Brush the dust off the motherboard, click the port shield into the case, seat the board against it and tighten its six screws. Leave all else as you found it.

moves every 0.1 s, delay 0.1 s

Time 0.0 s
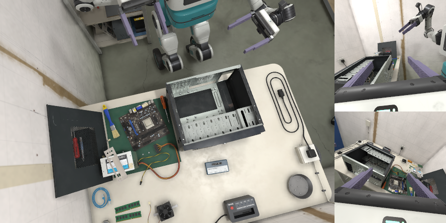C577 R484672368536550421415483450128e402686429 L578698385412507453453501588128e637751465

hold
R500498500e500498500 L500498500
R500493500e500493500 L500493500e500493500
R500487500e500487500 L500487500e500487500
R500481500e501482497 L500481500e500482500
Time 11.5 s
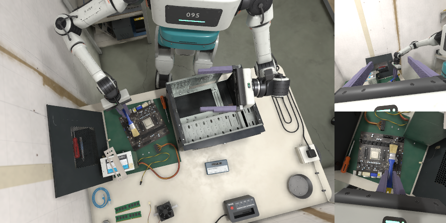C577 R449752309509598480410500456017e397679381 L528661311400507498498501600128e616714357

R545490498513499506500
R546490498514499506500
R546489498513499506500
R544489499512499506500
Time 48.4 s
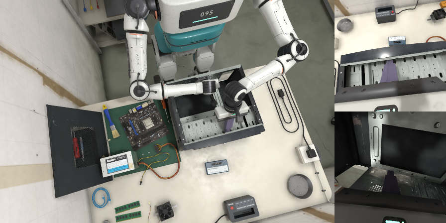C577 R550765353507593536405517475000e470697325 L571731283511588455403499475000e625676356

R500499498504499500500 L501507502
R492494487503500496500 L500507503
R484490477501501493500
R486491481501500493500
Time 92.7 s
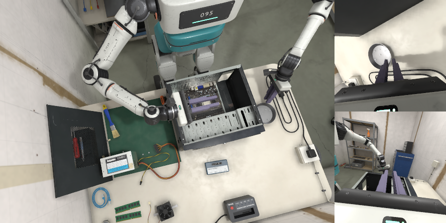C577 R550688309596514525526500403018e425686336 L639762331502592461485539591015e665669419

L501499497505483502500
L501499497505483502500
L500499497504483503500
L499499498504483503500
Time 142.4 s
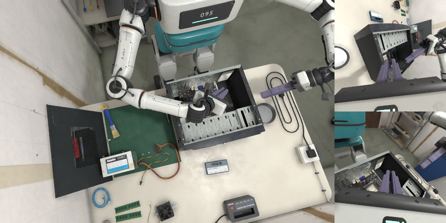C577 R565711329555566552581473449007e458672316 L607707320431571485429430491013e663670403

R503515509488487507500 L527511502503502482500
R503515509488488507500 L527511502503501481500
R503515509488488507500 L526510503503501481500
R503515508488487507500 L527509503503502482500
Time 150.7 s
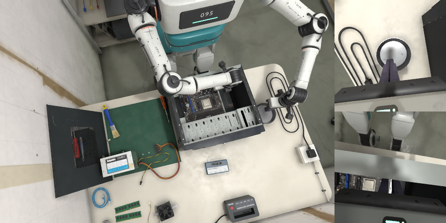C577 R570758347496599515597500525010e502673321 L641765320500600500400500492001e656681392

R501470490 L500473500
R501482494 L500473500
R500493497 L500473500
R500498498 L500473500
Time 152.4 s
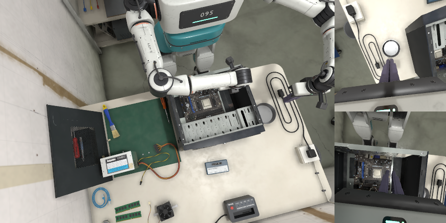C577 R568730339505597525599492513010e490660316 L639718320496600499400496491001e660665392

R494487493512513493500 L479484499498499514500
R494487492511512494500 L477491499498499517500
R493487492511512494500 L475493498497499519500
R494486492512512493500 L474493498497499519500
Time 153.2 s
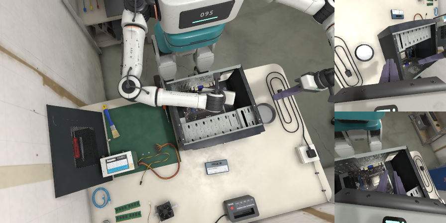C577 R563717331538579548592475469018e464668315 L618708319447584490416446490001e661669398

R494486490511512493500 L475491498497498518500
R494485490512512493500 L475491499497498518500
R494485490512512493500 L476490499497499518500e501507508
R494485490511512494500 L476490499497499518500e501506508
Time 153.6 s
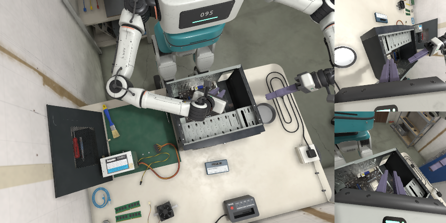C577 R560711327555565552581473448018e453673317 L607704318426566485434425492001e662672402

R494485490511512494500 L476490499497499519500
R494484490511512493500 L477490499497499519500
R494485489512512493500 L477490499497498518500
R493485489512513493500 L476489499497498518500
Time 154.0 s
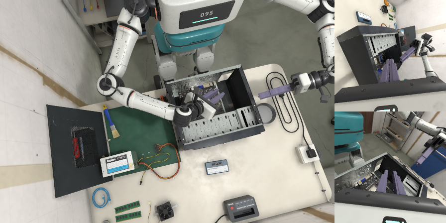C577 R558704322570550550567476430018e443676321 L596700317412542480458409494001e661677405

R493485489511513493500 L478489499497499519500
R493485489511512493500 L478489499497499519500
R494485488511512493500 L478489499497498518500
R493485488511512493500 L478489499497499518500
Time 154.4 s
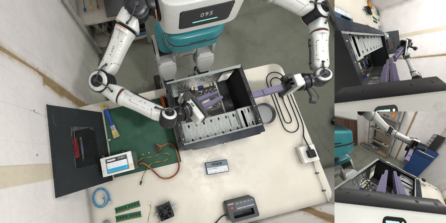C577 R554696317585532541548485413018e434680327 L585694317403512477488401499001e660684407

R493485488512512493500 L479489499497499518500
R493485487512512493500e482501513 L477489498497499517500
R494485488511512494500e484501512 L473490497497499515500
R504489492508510495500e493504507 L464491493499499509500
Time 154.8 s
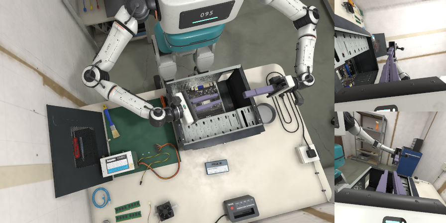C577 R552690312593519530532495405018e426681333 L576690316404490476510401503001e655694406

R515494497506507496500 L459492490500499504500
R516498501 L470494493
R510501502501501499500 L485498496
L495500499
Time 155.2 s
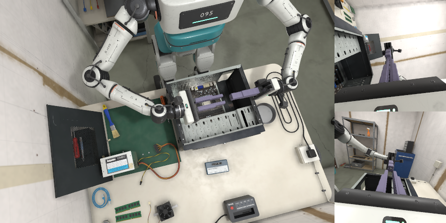C577 R557689311596514525526500403018e428683332 L563688313404486475514401503001e651698401

hold
R500500500
hold
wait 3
R505501501
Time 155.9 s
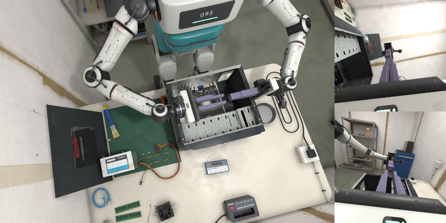C577 R557689311596514525526500403018e428683332 L563688313404486475513401503001e651698401

R509501503
R511501503
R510501503
R507502502
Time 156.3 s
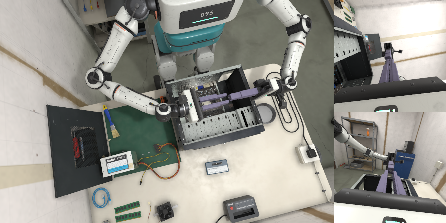C577 R562690313596514525526500403018e431684331 L563688313404486475513401503001e651698401

hold
hold
R500500500
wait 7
R499499499
hold
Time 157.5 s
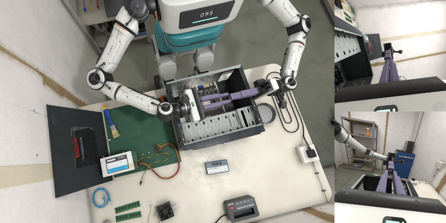C577 R562690313596514525526500403018e431684330 L563688313404486475513401503001e651698401

hold
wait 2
R500501500
hold
hold
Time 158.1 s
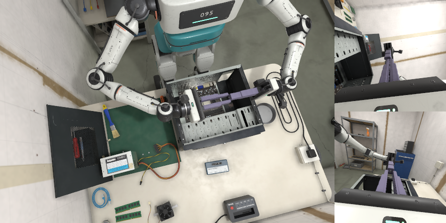C577 R562690313596514525526500403018e431684330 L563688313404486475513401503001e651698401

hold
hold
R500500500500500500496
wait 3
R500500500500500500496
hold
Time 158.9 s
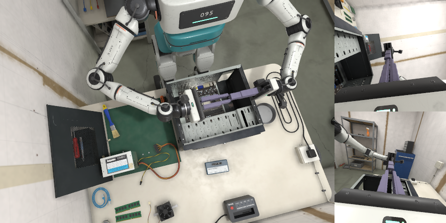C577 R562690313596514525526500403010e431684330 L563688313404486475513401503001e651698401

R500500500500500500497
hold
R500500500500500500497
hold
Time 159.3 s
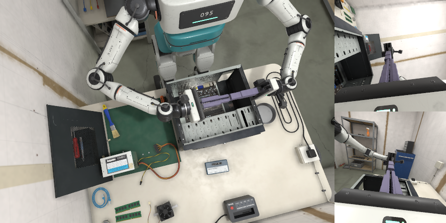C577 R562690313596514525526500403005e431684330 L563688313404486475513401503001e651698401

hold
R500500500500500500505
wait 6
L500500500500500500511
hold
hold
hold
hold
hold
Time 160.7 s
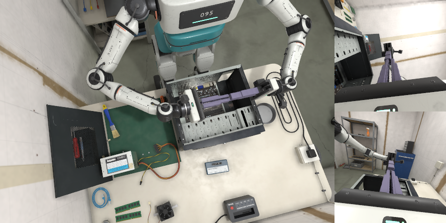C577 R562690313596514525526500403005e431684330 L563688313404486475513401503012e651698401

L509501502
L524503506
R499500500 L528504507
R495499499 L517502504
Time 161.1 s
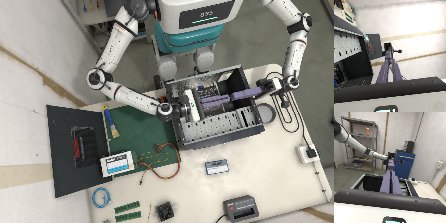C577 R562690313596514525526500403005e431684330 L569689314404486474513401503012e653696405

R493499498 L506501501
R493500498
R496500499
hold
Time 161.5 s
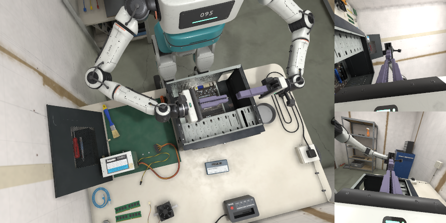C577 R559690312596514525526500403005e429684332 L572689315404486475513401503012e653696406

hold
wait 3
L497500500480497495500
L493501499460495490500
L491501498454494488500
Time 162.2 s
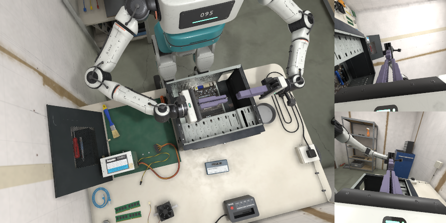C577 R559690312596514525526500403005e429684332 L571689315404486475508403524012e651699405

L491501497454493488500
L491500497454493489500
L492500497454493489500
L492501498454493488500e488513498
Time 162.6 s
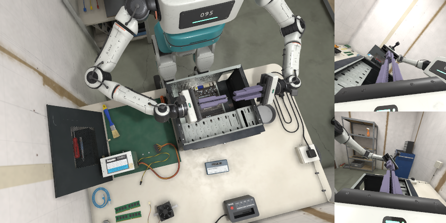C577 R559690312596514525526500403005e429684332 L567689314404486475487442581012e645706404

L491501499457494489500
L491500498468495492500
L490500497481497495500
L490498497492499498500
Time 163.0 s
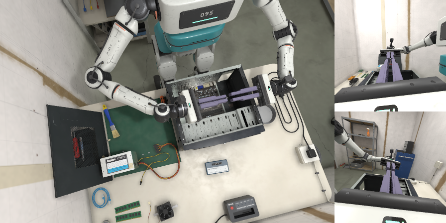C577 R559690312596514525526500403005e429684332 L564690313404486474475496597012e641711403

L490498498498500499500
L493499499
L497500499
hold
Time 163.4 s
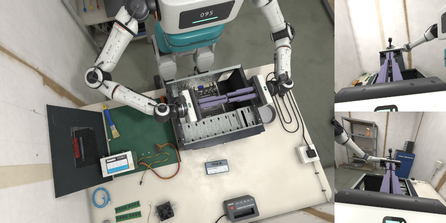C577 R559690312596514525526500403005e429684332 L560689312404486475474501597012e640711401

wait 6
L500500500500500500488
hold
hold
hold
hold
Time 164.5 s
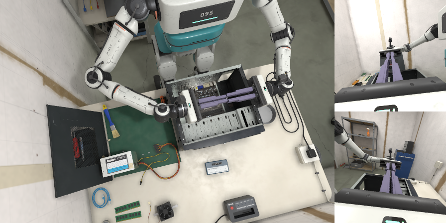C577 R559690312596514525526500403005e429684332 L560689312404486475474500597006e640711401

hold
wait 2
R500500500500500500510
R500500500500500500508
hold
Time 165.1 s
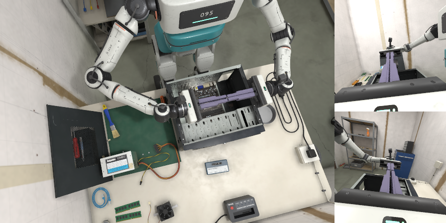C577 R559690312596514525525500403015e429684332 L560689312404486475475500597001e640711401

hold
hold
R501500500
hold
hold
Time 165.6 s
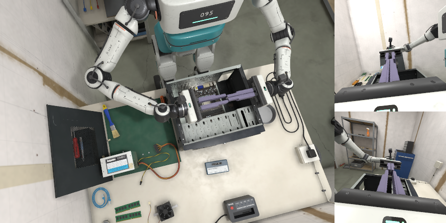C577 R560690312596514525526500403013e429684331 L560689312404486475474500597001e640711401

hold
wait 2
R500500500500500500496
hold
R500500500500500500497
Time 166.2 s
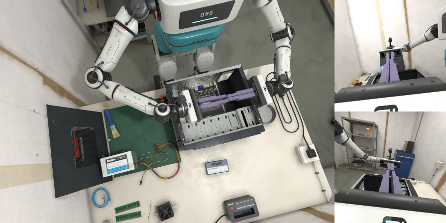C577 R560690312596514525525500403008e429684331 L560689312404486475474500597001e640711401

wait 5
L500500500500500500511
hold
hold
hold
hold
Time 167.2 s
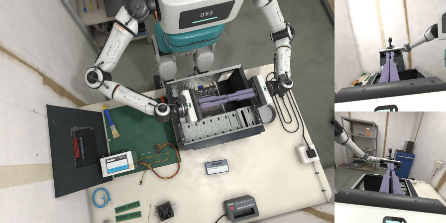C577 R560690312596514525525500403007e429684331 L560689312404486475475500597012e640711401

hold
L509501502
L524503506
R499499500 L528504507
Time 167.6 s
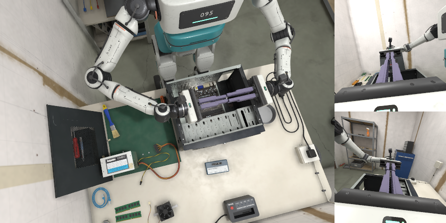C577 R559690312596514525525500403007e429684331 L563689313404486475474500597012e641711404

R495499499 L517502505
R492499498 L506501502
R493499498
hold
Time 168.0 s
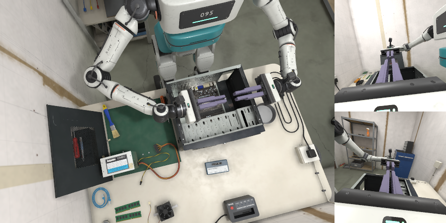C577 R557689311596514525525500403007e428683332 L569690315404486475474500597012e643710406

R499500500
hold
hold
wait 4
R497508505495495502500 L506503499506495499500
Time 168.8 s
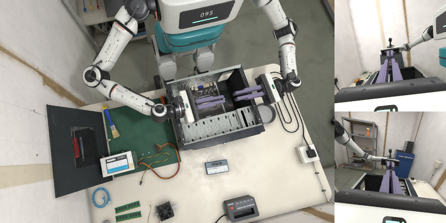C577 R557689311596514525525500403007e428683333 L569690315404486475475500597012e643710406

R494516509490490505500 L512506498512491497500
R492519511488488506500 L514506499513489496500
R492519511488487506500 L514507499513489496500
R492520510488487506500 L514507499514489497500
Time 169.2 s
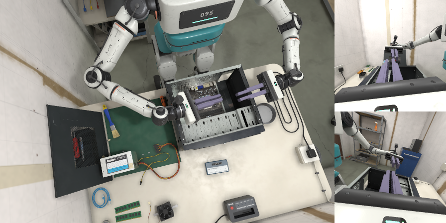C577 R554696315590525536539488409007e430682330 L574693314408496461462486591012e650704415

R492520510488488506500 L515507499514489497500
R492519510488488506500 L515507499514489496500
R491519510488488507500e507491492 L514508499514490496500
R491519509488488507500e507490492 L514508499513490496500
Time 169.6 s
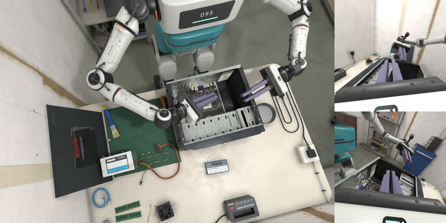C577 R550704320579540546557477421007e433680327 L581696314416511447446470579012e657692423

R491519509488487506500 L514508500513489496500
R491519509488487506500 L515508500514489496500
R491519509488488506500 L515508500514490496500
R491519508489488506500 L515508501514490496500
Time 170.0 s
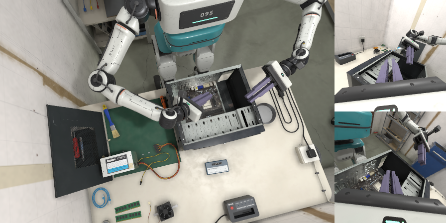C577 R546713323566555551573470439007e436678325 L587700313427528438433459561012e663678426

R491519508488488506500 L515508501514489496500
R491519508488488506500 L515507502514489496500
R491519507488488506500 L515507502514489496500
R491519507488488506500 L516508502514489496500
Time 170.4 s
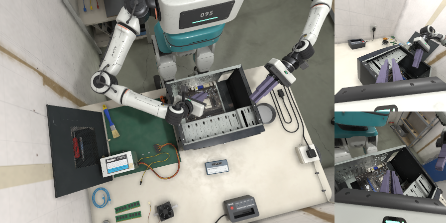C577 R542721327551570550585467459007e440676323 L594703314439545435422453540012e665669427

R491519507488488506500 L516508502514489497500
R491518507488487506500 L516508502514489497500
R491518507488487506500 L515508502514489496500
R491518506488488506500 L515508502514489496500
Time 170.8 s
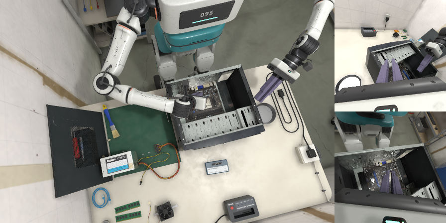C577 R538730330535582545594470483007e443674321 L601706315453562437414451516012e665668425

R491518506488488506500 L515508503514489496500
R491518506488488506500 L515507503514489496500
R491518506488488506500e510493495 L516507503514489496500
R491517505488488506500e510494495 L516507504514489496500
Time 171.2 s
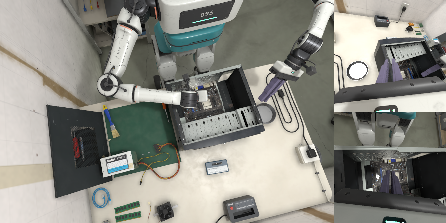C577 R534738333520592534597477505007e447673319 L607710316467577445411455491012e664671418

R491518506489488506500 L515507505514489496500
R492525510491491505500 L515507504514489496500
R495529512494494503500 L513506504513490496500
R498519508497497501500 L508504503508494497500
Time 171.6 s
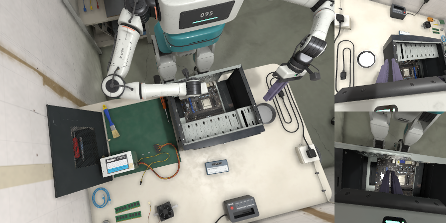C577 R531749337508598521596487524007e451675318 L615713319481590460412466466012e663673409

R499506503
hold
hold
R501503501 L506502501506496499500
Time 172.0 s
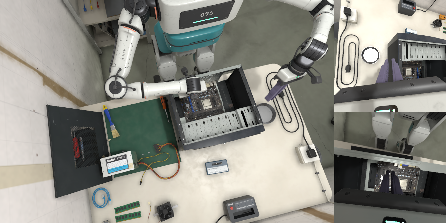C577 R530751338507598520596488525007e451675318 L615713319483591462413468463012e663673407

R500505502 L513505504512491497500
R500504502 L515506505514489496500
L514506505514489496500
L514505505513489496500
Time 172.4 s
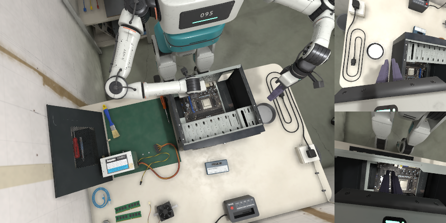C577 R530752338507598520596488525007e451676319 L621715321490597476417479448012e661674399

L514506505513490496500
L513509505513491496500
L511515505511492496500e496496488
L507527503507494497500e499496496
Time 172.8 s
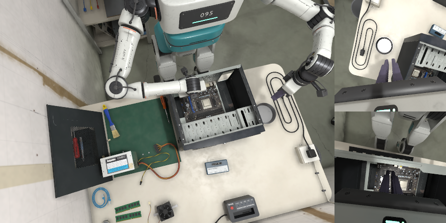C577 R530752338507598520596488525007e451676319 L626719323498600494426495433012e658673391

L504538502504497499500e499505501
L502546501e498514504
L501550500500499500500e498515505
L500552500e497516505
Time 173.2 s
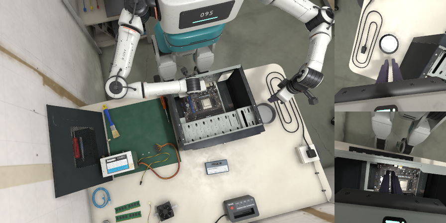C577 R530752338507598520596488525007e451676319 L628737324500600501429500430012e657677392

L500552500
L500552500
L500548500
L499533500
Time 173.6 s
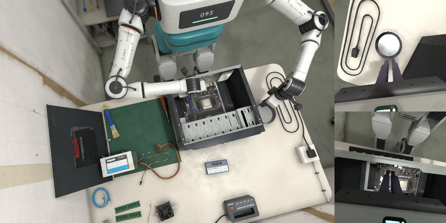C577 R530752338508598520596488525007e451676319 L628760324500600501429500430012e655685393

L500515500
L500504500
L500501500
hold
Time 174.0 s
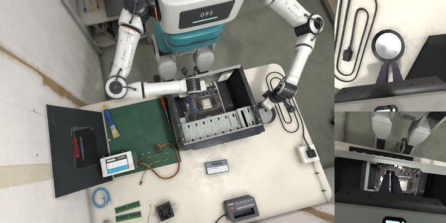C577 R530752338507598520596488525007e451676319 L628766324500600500429500430012e654687393

hold
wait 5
R500511505 L504504496
R499521510 L509508492
R499523510 L509510490
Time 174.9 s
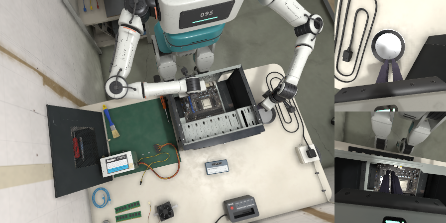C577 R530755340507598520596488525007e452679319 L629767322500600500429500430012e653687392

R500520508 L508509491
R499517506 L505508495
R499515505 L502507499
R500512505 L500505500
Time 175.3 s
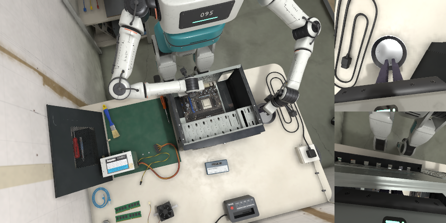C577 R530764343507598520596488525007e452683320 L632771320500600500429500430012e652689390

R500510504
R500506502 L500501500
hold
hold
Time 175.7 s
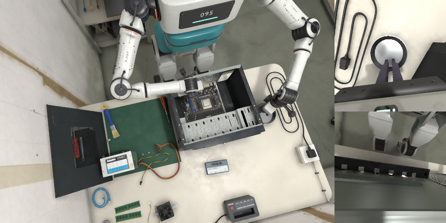C577 R530768344507598520596488525007e452684321 L632772319500600500429500430012e652689390

R501500500 L500499500500500500488
hold
hold
hold
